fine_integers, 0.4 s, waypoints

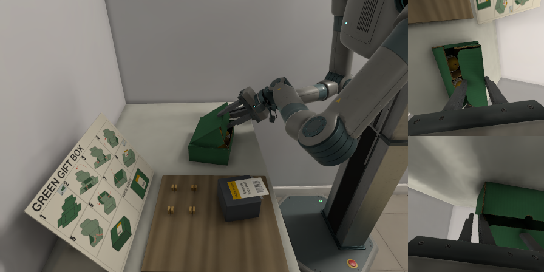R 530 -140 96, 92 -15 -35, 16 99 1, 16. L 543 -16 149, 70 -33 -63, 63 -13 77, 53. Base. Camera 635 897 689, 0 -83 -56, -100 1 -1
53020,-14034,9554,1667,19214,-1006,1615,54266,-1579,14889,18534,13740,5193,5261,0,0,0

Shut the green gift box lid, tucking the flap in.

52835,-14087,8621,1601,19441,-1142,1616,52848,-1285,11952,17473,12716,6220,5227,-24,6,0
